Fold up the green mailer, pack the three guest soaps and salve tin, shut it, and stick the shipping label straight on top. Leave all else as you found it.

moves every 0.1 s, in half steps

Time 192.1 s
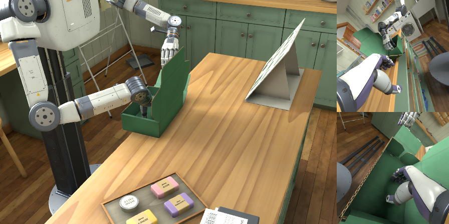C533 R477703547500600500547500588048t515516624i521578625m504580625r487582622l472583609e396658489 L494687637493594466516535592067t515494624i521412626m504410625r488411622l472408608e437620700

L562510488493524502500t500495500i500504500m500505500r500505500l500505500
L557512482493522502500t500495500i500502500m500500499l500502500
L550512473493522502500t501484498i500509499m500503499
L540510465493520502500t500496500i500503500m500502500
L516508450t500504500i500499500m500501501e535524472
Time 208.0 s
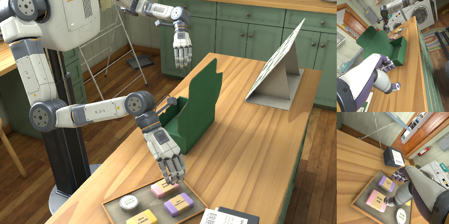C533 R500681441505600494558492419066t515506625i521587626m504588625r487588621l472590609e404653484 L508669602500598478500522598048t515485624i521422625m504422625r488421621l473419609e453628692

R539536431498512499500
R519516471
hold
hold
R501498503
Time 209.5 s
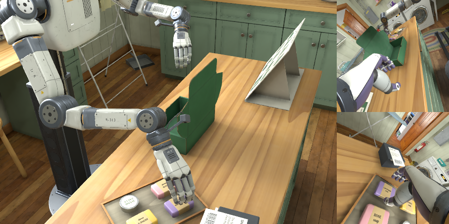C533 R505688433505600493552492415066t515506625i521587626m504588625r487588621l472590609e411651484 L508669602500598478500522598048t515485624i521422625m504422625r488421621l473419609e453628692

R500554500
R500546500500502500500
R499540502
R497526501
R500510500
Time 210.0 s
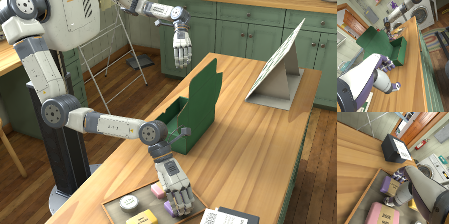C533 R505700433504600493550492414066t515506625i521587626m504588625r487588621l472590609e412652486 L508669602500598478500522598048t515485624i521422625m504422625r488421621l473419609e453628692

hold
hold
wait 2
R498498499
hold
hold
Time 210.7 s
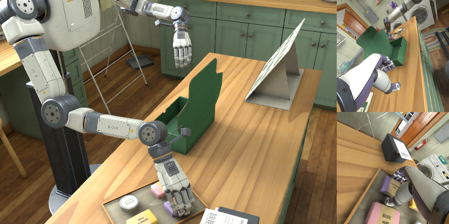C533 R505701433505600493550492414066t515506625i521587626m504588625r487588621l472590609e412652486 L508669602500598478500522598048t515485624i521422625m504422625r488421621l473419609e453628692

hold
Rt500504500i500496500m500495500r500495500l500496500
hold
Rt500504500i500496500m500495500r500495500l500496500
Rt500504500i500496500m500495500r500495500l500495500
Rt500504500i500495500m500495500r500495500l500495500
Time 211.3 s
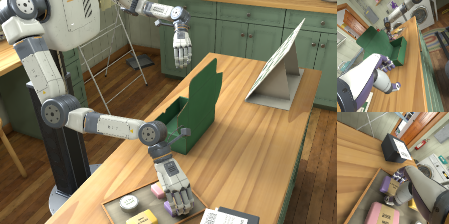C533 R505701433505600493550492414057t515511625i521582626m504582625r487583621l472584609e412652486 L508669602500598478500522598048t515485624i521422625m504422625r488421621l473419609e453628692

R499500502t500504500i500495500m500495500r500495500l500495500
Rt500504500i500495500m500495500r500495500l500495500
Rt500499500i500495500m500500499r500495500l500495500
Ri500499500m500499500r501500500l500495500
Rt500508499i500498499m500498499r500499500
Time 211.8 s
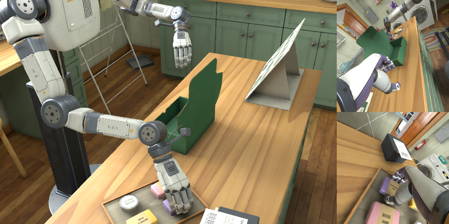C533 R505701433505600493550492414051t515511625i521577626m504578625r488578622l472575609e411652486 L508669602500598478500522598048t515485624i521422625m504422625r488421621l473419609e453628692

Rt500516498i500495499m500496500
Rt501520497i500492499m500496499r500498500
Rt501517497m500495499r500497499
Rt500518498i500490499m500493499l500499500
hold
hold
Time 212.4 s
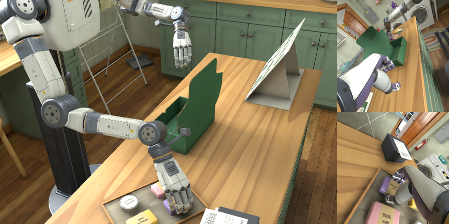C533 R505701433505600493550492414047t516514625i521577625m504577625r487577621l472573609e411652486 L508669602500598478500522598048t515485624i521422625m504422625r488421621l473419609e453628692

hold
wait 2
R500462500
R499426504e493496485
R491404526498496499500e479502488 L500500500
R479418558498490499500
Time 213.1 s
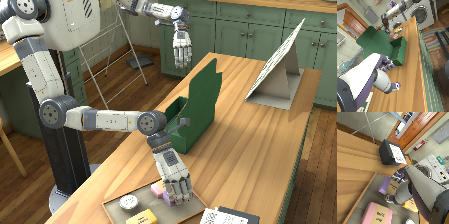C533 R505692433505600493550492414047t516514625i521576626m504577625r487577621l472573609e410652485 L508669602500598478500522598048t515485624i521422625m504422625r488421621l473419609e453628692

R466444596498484499500
R457468621501480498500t499518497
R451484637500478500500
R450486641500478500500
R451486642498478499500
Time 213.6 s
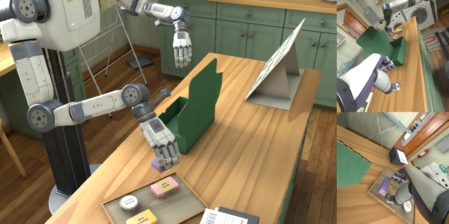C533 R494681462507599492563489423047t516514625i521576626m504577625r487577621l472573609e395660492 L508669602500597478500522597048t515485624i521422625m504422625r488421621l473419609e453628692

R452488640499478497500e442522539
R456488641498478499500
R468488642500478500500
R501490640500478500500e507508528
R538494637501480498500e547496504
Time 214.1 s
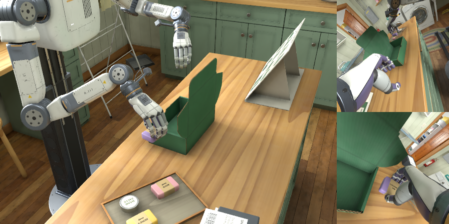C533 R486678496510599492576487436047t516514625i521576626m504577625r487577621l472573609e386664502 L508669602500598478500522598048t515485624i521422625m504422625r488421621l473419609e453628692

R574498626501484498500e591480477
R592502616500488500500e617470476
R600502608500488500500e619470504
R600502608500488500500e610476543
R598502612501488498500e598478569
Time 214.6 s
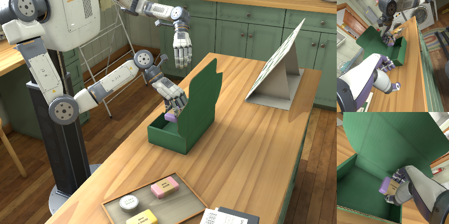C533 R507678524511599493582487445047t516514625i521576626m504577625r487577621l472573609e411659502 L508669602500598478500522598048t515485624i521422625m504422625r488421621l473419609e453628692

R592508605501490498500t498518497r501498500e592470558
R569536575501492498500e568468524
R539566539e541476493
R513588511e508494488
R502588501e492504497
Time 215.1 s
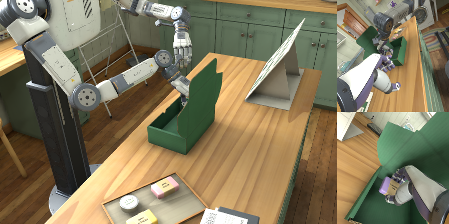C533 R521686539512599493585486450047t514514625i521576626m504577625r488578621l472573609e425653508 L508669603500598478500522598048t515485624i521422625m504422625r488421621l473419609e453628692

R498568499
R498544499
R500530500
R500526500
R500516500t501518497
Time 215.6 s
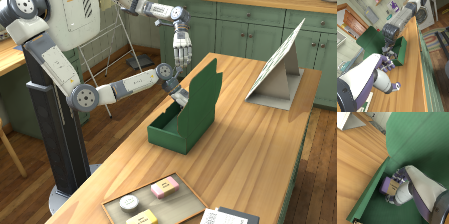C533 R521701539512599493585486450047t514514625i521576626m504577625r488578621l472573609e423654510 L508669602500598478500522598048t515485624i521422625m504422625r488421621l473419609e453628692

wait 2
R500502500
hold
Rt500509499i500495499m500497499r500499500
Rt500500501i500499500m500499500r500499500
Rt500498500i500502500m500502500r500502500l500502500
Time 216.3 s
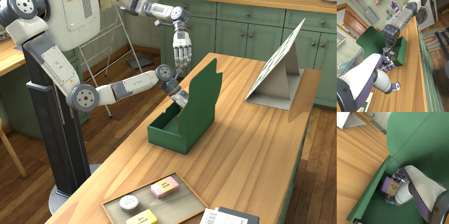C533 R521701539512599494585486450050t514512625i521577626m504577625r488578622l472573609e423654510 L508669602500598478500522598048t515485624i521422625m504422625r488421621l473419609e453628692

Rt500496500i500504500m500504500r500505500l500505500
Rt500491499i500512500m500511500r500511500l500514500
Rr500508500l501513500
Rt501492500i500506500m500506500l501508500
Rt501496500
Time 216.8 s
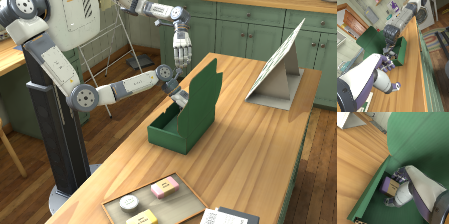C533 R521701539512599493585486449068t515504624i521588626m504587626r488588622l473588609e423654510 L508669602500597478500522597048t515485624i521422625m504422625r488421621l473419609e453628692

Rl500502500
Ri500501500
R500492500t500508500i500497500m500499499
R497480501t501516500i500494500m500497499
R495460502t501523499i500490500m500495500
R490444505t500496500i500502500m500502501
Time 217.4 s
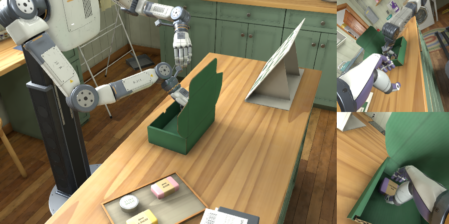C533 R521699540513599493585486450056t516514625i521584626m504585625r488588622l473588609e423654509 L508669602500598478500522598048t515485624i521422625m504422625r488421621l473419609e453628692

R487424506
R483408507e511490487
R469412485
R447440445499504502500
R424472409501508503500
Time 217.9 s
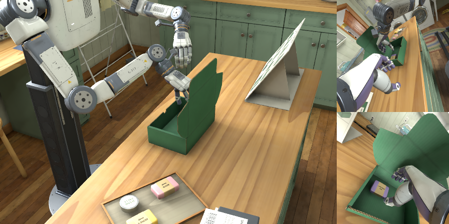C533 R514679537513599493585486449066t515506625i521587626m504588626r488588622l473588609e421654504 L508669603500597478500522597048t515485624i521422625m504422625r488421621l473419609e453628692

R414490391501510503500e421514419
R411496387501510503500e411506415
R411500387499510502500e407498416
R413500388499510502500e402490423
R416502383499512502500e400482424
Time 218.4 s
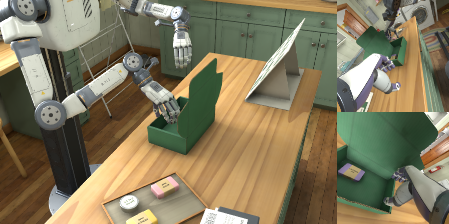C533 R493678510511599493580487442066t515506625i521587626m504588626r488588622l473588609e400655484 L508669602500597478500522597048t515485624i521422625m504422625r488421621l473419609e453628692

R429500377501514503500e409472427
R451502370501516503500e425466435
R470504364501518503500e442464441
R484504360501520503500e459464449
R492504357501522503500e471464456
